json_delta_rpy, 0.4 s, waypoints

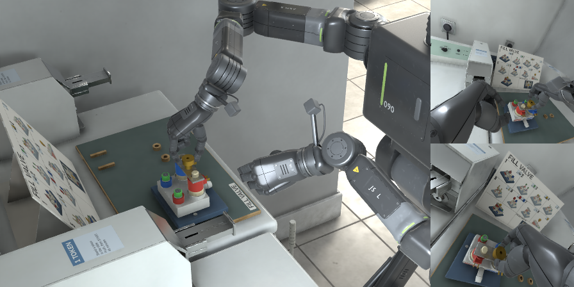R 492 -223 141, 0 1 -100, 98 -17 -1, 13, tips 14 27 124, 16 66 125, 7 45 63, -10 42 56, -22 41 52. L 430 -43 214, 7 -81 -58, -100 -8 0, 6, tips 15 -31 124, 15 -63 126, 6 -43 74, -10 -40 66, -21 -39 59. Base. Camera 1008 991 1141, -35 -73 -59, -89 46 -3

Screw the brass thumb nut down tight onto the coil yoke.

{"right": {"position": {"x": 0.5, "y": 0.1, "z": 0.4}, "rotation": {"roll": -0.2, "pitch": -0.1, "yaw": -43.3}, "grip": 0.00, "thumb": {"thumb_x": 2.3, "thumb_y": 17.0, "thumb_z": -4.5}, "index": {"index_x": 1.4, "index_y": -14.4, "index_z": -3.5}, "middle": {"middle_x": 0.0, "middle_y": 0.2, "middle_z": -0.5}, "ring": {"ring_x": -0.4, "ring_y": 0.3, "ring_z": -0.7}, "little": {"little_x": 0.1, "little_y": 0.9, "little_z": -0.9}}, "left": {"position": {"x": 0.2, "y": 1.0, "z": 0.1}, "thumb": {"thumb_x": 0.5, "thumb_y": 0.0, "thumb_z": -0.1}, "index": {"index_x": -0.3, "index_y": 0.2, "index_z": -0.7}, "middle": {"middle_x": 0.3, "middle_y": -0.1, "middle_z": -0.3}, "ring": {"ring_x": 0.0, "ring_y": 0.0, "ring_z": -0.1}, "little": {"little_x": 0.3, "little_y": -0.1, "little_z": 0.0}}}
